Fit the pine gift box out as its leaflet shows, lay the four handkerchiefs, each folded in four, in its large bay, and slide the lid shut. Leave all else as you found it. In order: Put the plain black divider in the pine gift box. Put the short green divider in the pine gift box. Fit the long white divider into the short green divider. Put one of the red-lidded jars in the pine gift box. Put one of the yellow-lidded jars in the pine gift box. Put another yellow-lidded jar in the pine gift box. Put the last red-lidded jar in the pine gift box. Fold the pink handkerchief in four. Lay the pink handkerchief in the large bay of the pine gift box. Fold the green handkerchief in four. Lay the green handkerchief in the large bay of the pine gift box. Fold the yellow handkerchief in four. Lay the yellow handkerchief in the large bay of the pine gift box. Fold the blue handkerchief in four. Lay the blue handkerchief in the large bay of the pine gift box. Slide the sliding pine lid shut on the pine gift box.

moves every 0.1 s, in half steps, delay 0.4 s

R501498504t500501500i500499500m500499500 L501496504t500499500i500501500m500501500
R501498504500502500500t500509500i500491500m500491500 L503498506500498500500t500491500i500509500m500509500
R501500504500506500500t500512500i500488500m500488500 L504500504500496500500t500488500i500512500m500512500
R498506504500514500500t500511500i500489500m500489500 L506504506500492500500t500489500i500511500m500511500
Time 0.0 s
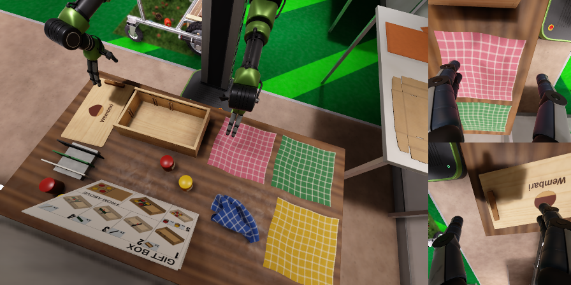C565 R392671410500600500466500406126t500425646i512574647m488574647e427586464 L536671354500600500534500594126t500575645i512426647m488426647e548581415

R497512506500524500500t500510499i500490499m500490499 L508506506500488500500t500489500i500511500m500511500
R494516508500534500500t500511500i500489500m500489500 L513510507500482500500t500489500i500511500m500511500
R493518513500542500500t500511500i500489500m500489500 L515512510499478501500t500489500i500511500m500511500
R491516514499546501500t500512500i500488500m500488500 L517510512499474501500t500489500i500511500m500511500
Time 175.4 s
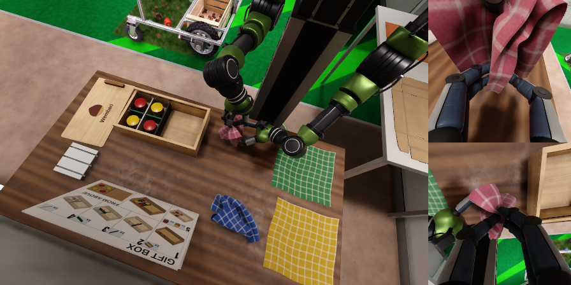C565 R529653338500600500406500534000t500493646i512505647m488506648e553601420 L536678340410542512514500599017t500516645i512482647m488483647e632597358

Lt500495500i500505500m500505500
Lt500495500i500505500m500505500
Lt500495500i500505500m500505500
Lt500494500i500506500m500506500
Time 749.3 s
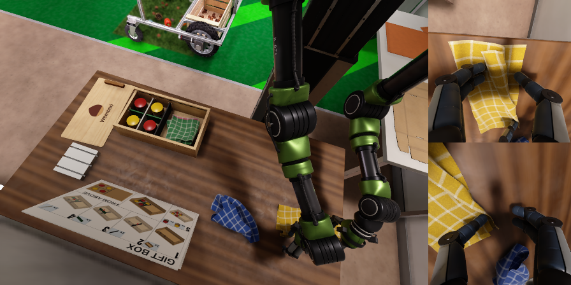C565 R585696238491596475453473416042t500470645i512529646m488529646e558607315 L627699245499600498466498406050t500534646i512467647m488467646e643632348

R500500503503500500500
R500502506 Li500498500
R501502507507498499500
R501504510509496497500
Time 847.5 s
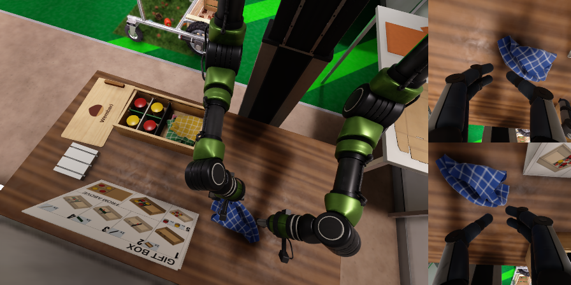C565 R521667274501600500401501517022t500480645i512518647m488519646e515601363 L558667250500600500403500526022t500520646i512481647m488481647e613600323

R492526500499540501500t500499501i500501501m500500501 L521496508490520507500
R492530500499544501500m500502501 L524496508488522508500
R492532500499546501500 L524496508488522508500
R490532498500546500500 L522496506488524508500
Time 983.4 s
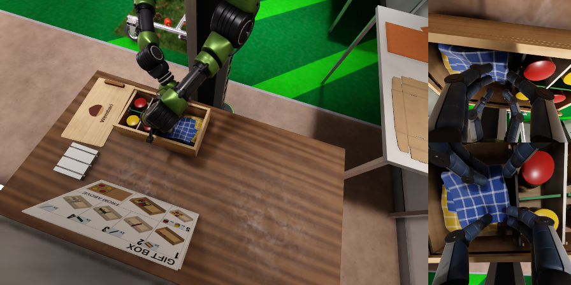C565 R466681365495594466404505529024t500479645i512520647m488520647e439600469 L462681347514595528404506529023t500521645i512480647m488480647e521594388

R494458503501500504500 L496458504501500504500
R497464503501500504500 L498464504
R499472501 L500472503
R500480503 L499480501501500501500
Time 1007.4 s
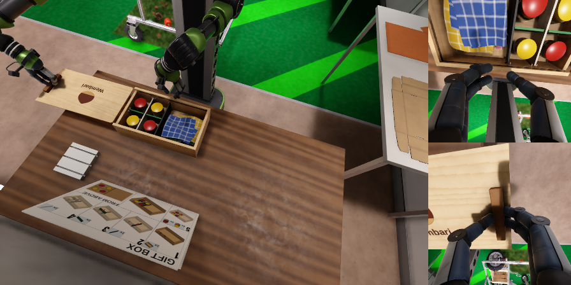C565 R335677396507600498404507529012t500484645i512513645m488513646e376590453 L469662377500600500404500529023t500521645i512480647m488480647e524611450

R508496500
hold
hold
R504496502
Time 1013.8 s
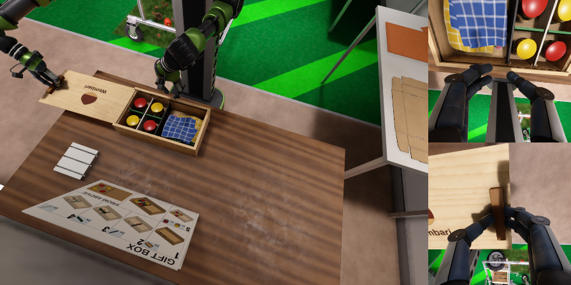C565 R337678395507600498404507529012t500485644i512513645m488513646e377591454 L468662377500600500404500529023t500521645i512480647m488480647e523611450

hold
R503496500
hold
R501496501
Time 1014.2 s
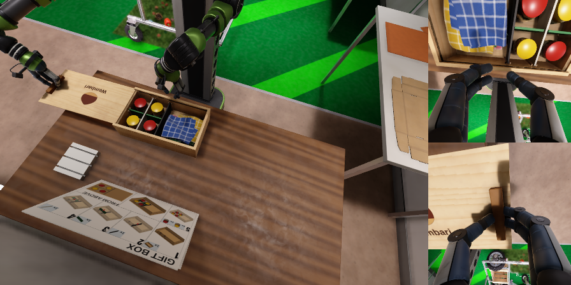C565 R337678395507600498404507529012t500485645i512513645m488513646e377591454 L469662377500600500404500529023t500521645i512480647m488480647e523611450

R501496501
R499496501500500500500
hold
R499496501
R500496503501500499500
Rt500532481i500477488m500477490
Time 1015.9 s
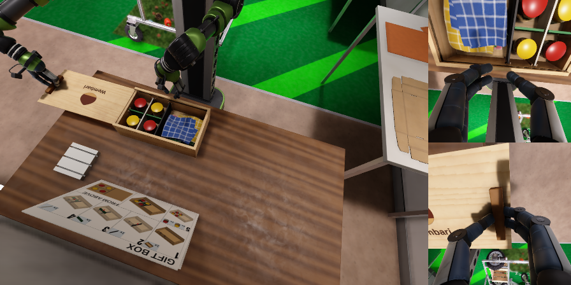C565 R336678395507600499404507529012t500484644i512513645m488513646e376590453 L469662377500600500404500529023t500521645i512480647m488480647e524611450

R511496500
R510496499
R511496500
R510496499
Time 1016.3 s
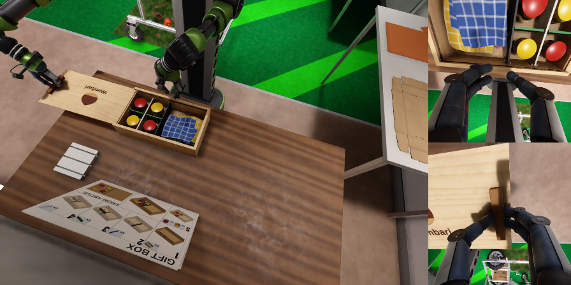C565 R338678395507600499404507529011t500484644i512513645m488513646e378591453 L469662377500600500404500529023t500521645i512480647m488480647e523611450

R513498499
R511498500
R511496500
R510496499
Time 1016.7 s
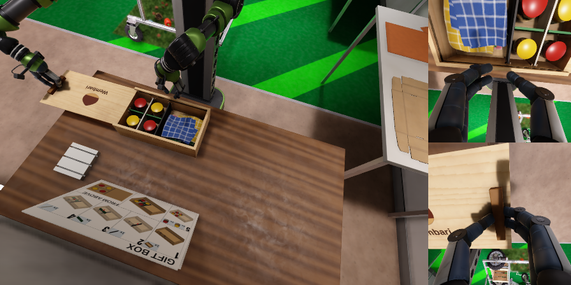C565 R339678394507600499404507529012t500484644i512513645m488513646e379591453 L469662377500600500404500529023t500521645i512480647m488480647e523611450

R510496499
R508496500
hold
hold
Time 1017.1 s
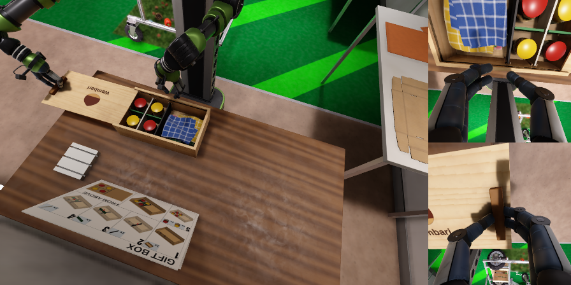C565 R341679394507600499404507529011t500485644i512513645m488513646e380592454 L469662377500600500404500529023t500521645i512480647m488480647e523611450

hold
R504496502
R508496500
R513496499
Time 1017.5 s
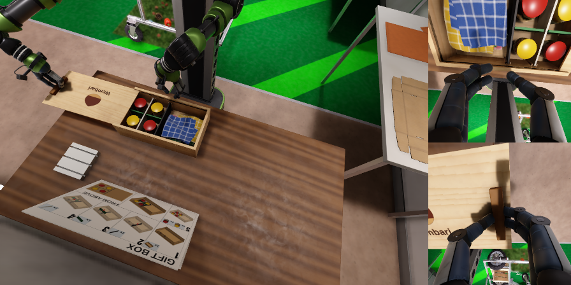C565 R342678394507600499404507529012t500485644i512513645m488513646e381593454 L469662377500600500404500529023t500521645i512480647m488480647e523611450

R516496499
R517496498
R517498498
R517498498
R517496498
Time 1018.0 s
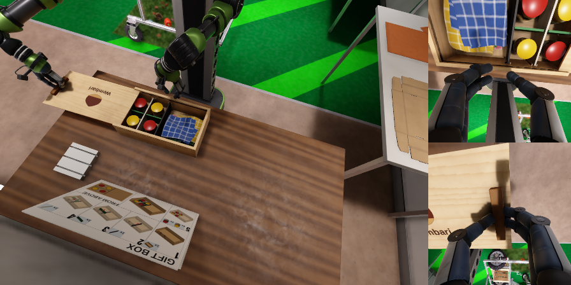C565 R343678393507600499404507529012t500484644i512513645m488513646e381593454 L469662377500600500404500529023t500521645i512480647m488480647e524611450

R517496498
R517496498
R517496498
R517496498
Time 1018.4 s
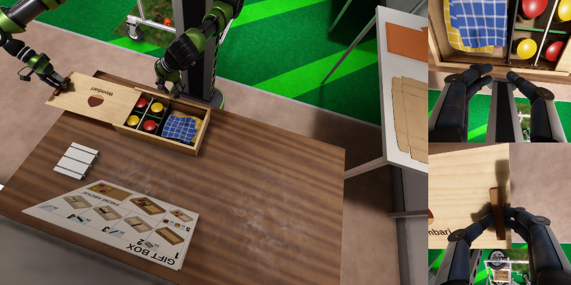C565 R345678393507600499404507529011t500485644i512513645m488513646e383594455 L469662377500600500404500529023t500521645i512480647m488480647e524611450

R517496498
R517498498
R516498496
R517498498
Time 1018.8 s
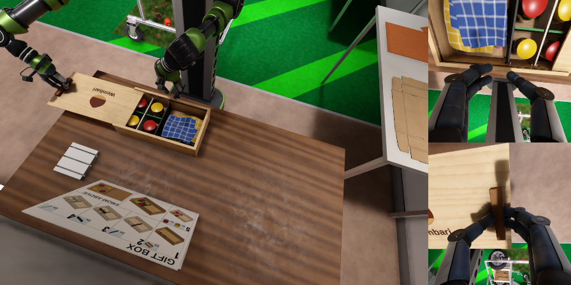C565 R347678392507600499404507529012t500484644i512513645m488513646e385596455 L469662377500600500404500529023t500521645i512480647m488480647e523611450

R517496498
R517496498
R517496498
R516496496
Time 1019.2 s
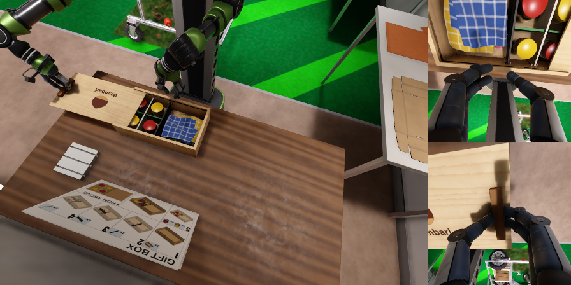C565 R350678391507600499404507529011t500485644i512513645m488513646e387597456 L469662377500600500404500529023t500521645i512480647m488480647e523611450

R517498498
R517498498
R516498499
R516496499
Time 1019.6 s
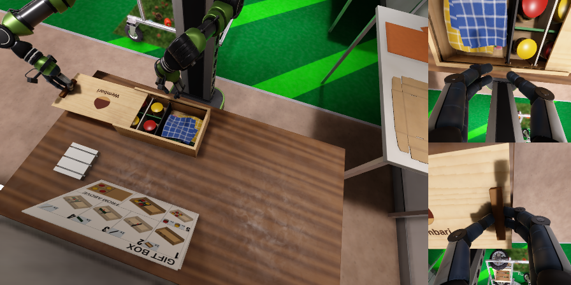C565 R352678390507600499404507529012t500484644i512513645m488513646e388598456 L469662377500600500404500529023t500521645i512480647m488480647e523611450

R516496499
R517496498
R517498498
R516498496
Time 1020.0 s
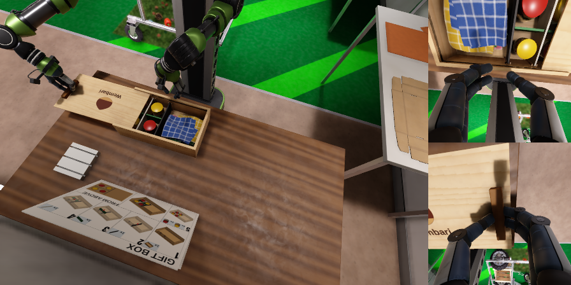C565 R355678390507600499404507529011t500485644i512513645m488513646e390598457 L469662377500600500404500529023t500521645i512480647m488480647e523611450

R516496496
R516496496
R517496498
R517498498
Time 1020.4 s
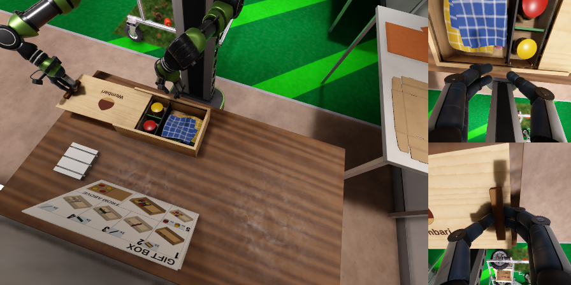C565 R357678389507600499404507529011t500485644i512513645m488513646e391599457 L469662377500600500404500529023t500521645i512480647m488480647e523611450

R517498498
R517498498
R517496498
R517496498
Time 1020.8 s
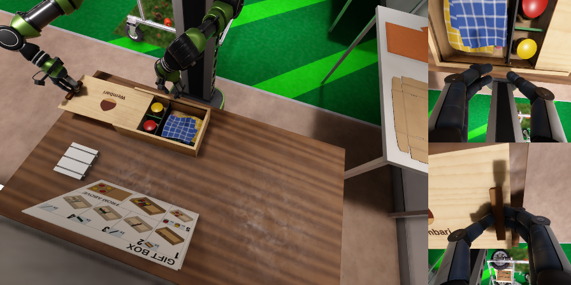C565 R359678388507600499404507529012t500485644i512513645m488513646e393600457 L469662377500600500404500529023t500521645i512480647m488480647e523611450

R516496496
R514498498
R516498499
R516498499
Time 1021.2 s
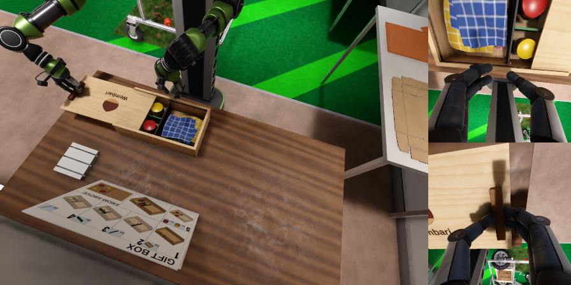C565 R362678388507600499404507529011t500485644i512513645m488513646e394600458 L469662377500600500404500529023t500521645i512480647m488480647e523611450

R517496498
R517496498
R517498498
R517498498
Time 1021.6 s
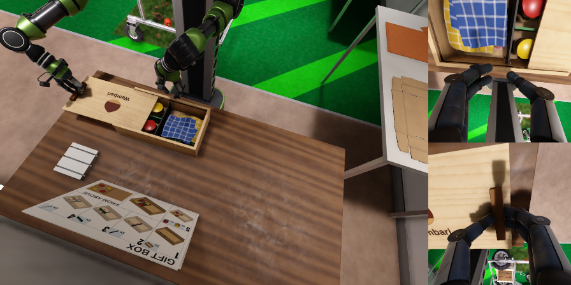C565 R364678387507600499404507529011t500485644i512513645m488513646e395601458 L469662377500600500404500529023t500521645i512480647m488480647e523611450

R516498496
R516496496
R514496498
R516496499
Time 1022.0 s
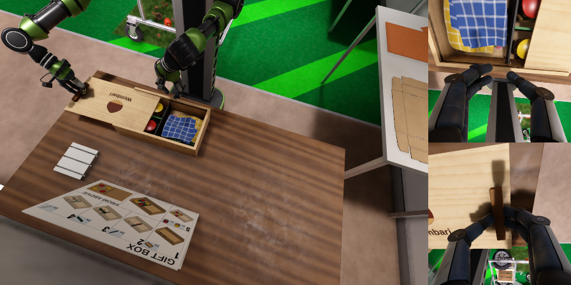C565 R367678386507600499404507529011t500485644i512513645m488513646e397602458 L469662377500600500404500529023t500521645i512480647m488480647e523611450

R517498498
R517498498
R517498498
R516498499
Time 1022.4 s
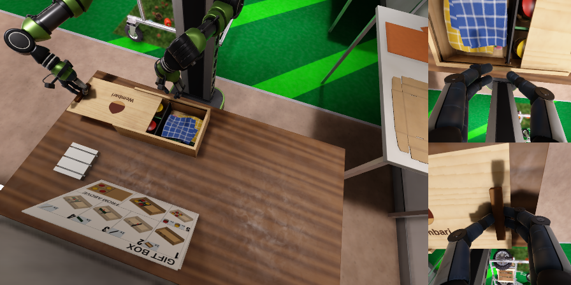C565 R369678385507600499404507529011t500485644i512513645m488513646e398602459 L469662377500600500404500529023t500521645i512480647m488480647e523611450

R517498498
R517496498
R516496496
R516496496
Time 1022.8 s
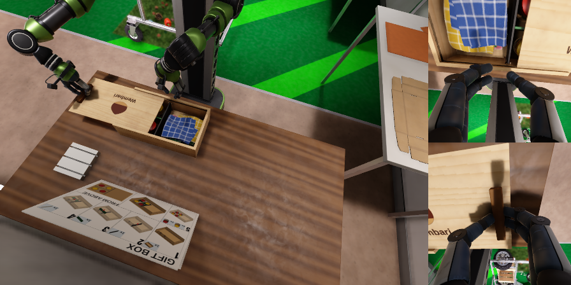C565 R371678385507600499404507529011t500485644i512513645m488513646e399602459 L469662377500600500404500529023t500521645i512480647m488480647e523611450

R514498498
R516498499
R516498499
R517496498
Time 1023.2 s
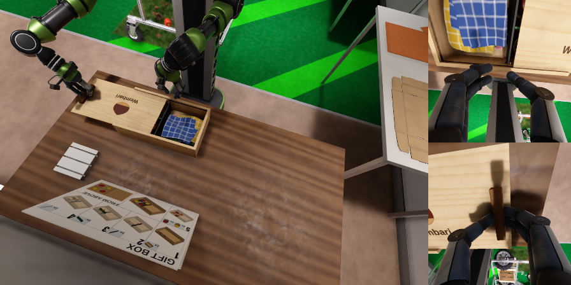C565 R374678384507600499404507529011t500485644i512513645m488513646e400603459 L469662377500600500404500529023t500521645i512480647m488480647e523611450

R517496498
R517498498
R516498496
R514498498
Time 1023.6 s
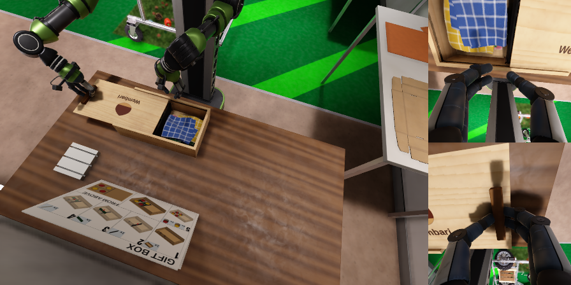C565 R376679383507600499404507529011t500485644i512513645m488513646e401603460 L469662377500600500404500529023t500521645i512480647m488480647e523611450

R514496498
R516498499
R517498498
R517498498499500499500
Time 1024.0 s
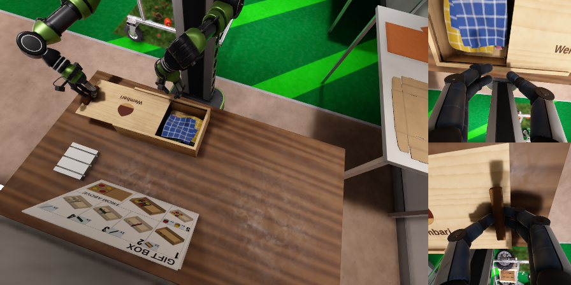C565 R379679383507600499404507529011t500485644i512513645m488513646e402604460 L469662377500600500404500529023t500521645i512480647m488480647e523611450

R517496498
R514496498
R514498498
R514498498
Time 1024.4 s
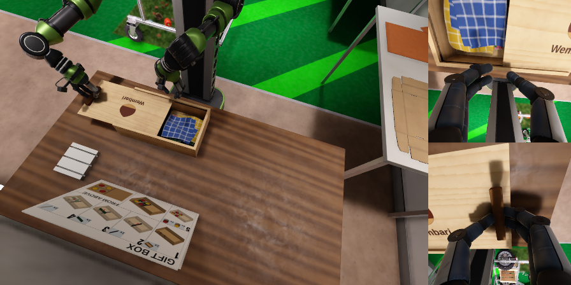C565 R381679382507600499404507529011t500485644i512513645m488513646e403604460 L469662377500600500404500529023t500521645i512480647m488480647e523611450

R517498498
R517496498
R517496498
R514496498
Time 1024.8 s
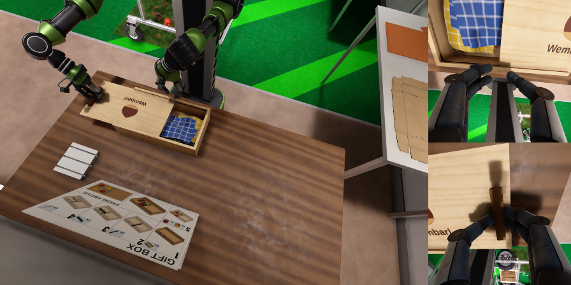C565 R383679381507600499404507529011t500485644i512513645m488513646e404604460 L469662377500600500404500529023t500521645i512480647m488480647e523611450

R514498498
R514498498
R517498498t500532480i500477489
R517498498
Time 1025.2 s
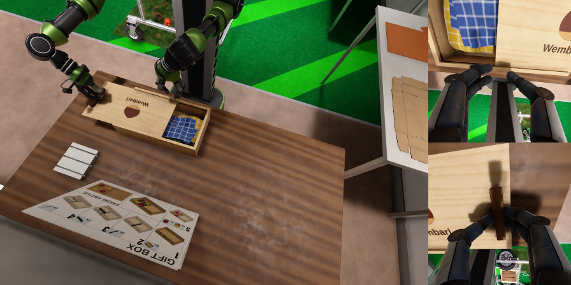C565 R386678380507600499404507529012t500485644i512513645m488513646e405605461 L469662377500600500404500529023t500521645i512480647m488480647e523611450

R517498498
R516498499
R516498499
R516498499
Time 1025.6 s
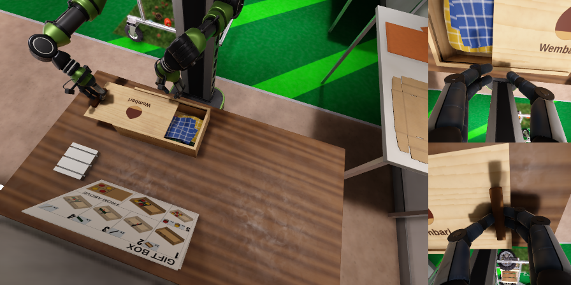C565 R388679380507600499404507529011t500485644i512513645m488513646e406605461 L469662377500600500404500529023t500521645i512480647m488480647e523611450

R516496496
R516496496
R516496496
R516498499
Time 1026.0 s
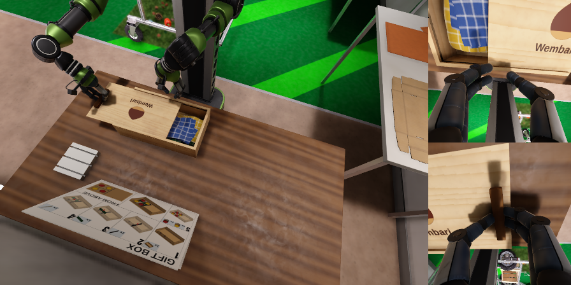C565 R391679379507600499404507529011t500485644i512513645m488513646e407605461 L469662377500600500404500529023t500521645i512480647m488480647e523611450

R516498499
R516498499
R516498496
R516498496
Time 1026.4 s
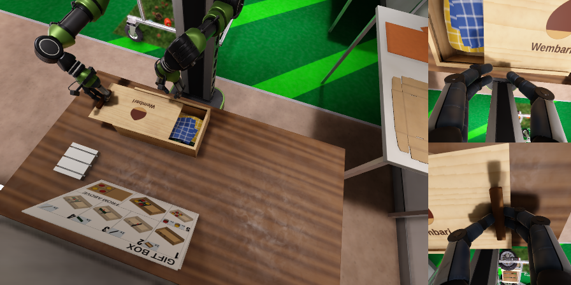C565 R393678378507600499404507529011t500485644i512513645m488513646e408605461 L469662377500600500404500529023t500521645i512480647m488480647e523611450

R516496496
R514496498
R514496498
R514498498
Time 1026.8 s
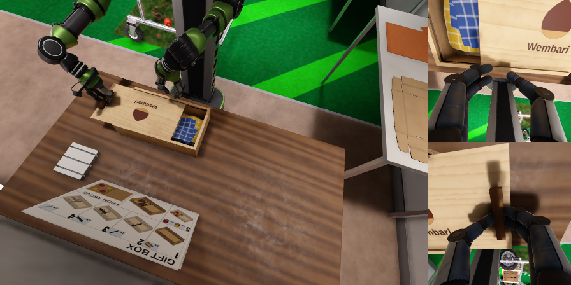C565 R395679378507600499404507529011t500485644i512513645m488513646e409605461 L469662377500600500404500529023t500521645i512480647m488480647e523611450

R516498499
R517498498
R517498498499500499500
R516498496
